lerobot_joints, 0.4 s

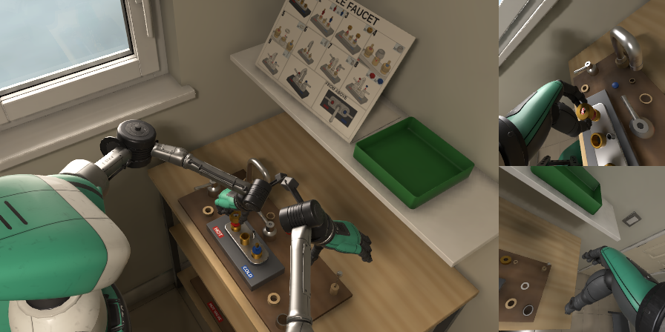R joints 101 17 -87 84 -117 82 -112, 570 27 327, 0 0 -100, 100 0 0, 96, tips 15 -12 123, 21 106 124, 4 106 125, -13 107 122, -28 104 102. L joints 74 55 -85 97 61 -113 154, 442 348 119, 1 0 -100, 39 -92 0, 30, tips 15 -23 124, 24 -68 125, 6 -68 125, -10 -43 56, -22 -42 51. Torso joints 302. Base. Camera 195 -479 1237, 22 65 -73, 95 -31 2
{"right_j1.pos": 101.4, "right_j2.pos": 17.1, "right_j3.pos": -86.5, "right_j4.pos": 84.2, "right_j5.pos": -117.4, "right_j6.pos": 81.9, "right_j7.pos": -111.8, "right_grip.pos": 100, "right_thumb_x.pos": 14.9, "right_thumb_y.pos": -12.0, "right_thumb_z.pos": 123.1, "right_index_x.pos": 21.1, "right_index_y.pos": 105.6, "right_index_z.pos": 124.2, "right_middle_x.pos": 3.9, "right_middle_y.pos": 106.3, "right_middle_z.pos": 125.3, "right_ring_x.pos": -12.5, "right_ring_y.pos": 106.7, "right_ring_z.pos": 121.6, "right_little_x.pos": -28.2, "right_little_y.pos": 104.4, "right_little_z.pos": 102.2, "left_j1.pos": 73.5, "left_j2.pos": 54.8, "left_j3.pos": -85.0, "left_j4.pos": 96.8, "left_j5.pos": 60.9, "left_j6.pos": -113.2, "left_j7.pos": 153.7, "left_grip.pos": 32, "left_thumb_x.pos": 15.2, "left_thumb_y.pos": -22.9, "left_thumb_z.pos": 124.3, "left_index_x.pos": 24.1, "left_index_y.pos": -68.4, "left_index_z.pos": 125.5, "left_middle_x.pos": 6.0, "left_middle_y.pos": -68.0, "left_middle_z.pos": 125.3, "left_ring_x.pos": -9.8, "left_ring_y.pos": -42.5, "left_ring_z.pos": 55.9, "left_little_x.pos": -21.9, "left_little_y.pos": -41.7, "left_little_z.pos": 50.7, "t1.pos": 302.1, "forward.pos": 0.0, "left.pos": 0.0, "turn_left.pos": 0.0}

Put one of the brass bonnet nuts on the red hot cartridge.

{"right_j1.pos": 101.4, "right_j2.pos": 17.1, "right_j3.pos": -86.5, "right_j4.pos": 84.2, "right_j5.pos": -117.4, "right_j6.pos": 81.9, "right_j7.pos": -111.8, "right_grip.pos": 100, "right_thumb_x.pos": 14.9, "right_thumb_y.pos": -12.0, "right_thumb_z.pos": 123.1, "right_index_x.pos": 21.1, "right_index_y.pos": 105.6, "right_index_z.pos": 124.2, "right_middle_x.pos": 3.9, "right_middle_y.pos": 106.3, "right_middle_z.pos": 125.3, "right_ring_x.pos": -12.6, "right_ring_y.pos": 106.7, "right_ring_z.pos": 121.6, "right_little_x.pos": -28.2, "right_little_y.pos": 104.3, "right_little_z.pos": 102.2, "left_j1.pos": 73.2, "left_j2.pos": 54.8, "left_j3.pos": -85.1, "left_j4.pos": 96.8, "left_j5.pos": 60.8, "left_j6.pos": -112.9, "left_j7.pos": 154.0, "left_grip.pos": 16, "left_thumb_x.pos": 15.3, "left_thumb_y.pos": -37.9, "left_thumb_z.pos": 120.3, "left_index_x.pos": 23.0, "left_index_y.pos": -60.6, "left_index_z.pos": 123.6, "left_middle_x.pos": 5.6, "left_middle_y.pos": -60.4, "left_middle_z.pos": 122.5, "left_ring_x.pos": -10.7, "left_ring_y.pos": -43.4, "left_ring_z.pos": 56.0, "left_little_x.pos": -21.3, "left_little_y.pos": -41.0, "left_little_z.pos": 51.3, "t1.pos": 302.1, "forward.pos": 0.0, "left.pos": 0.0, "turn_left.pos": 0.0}
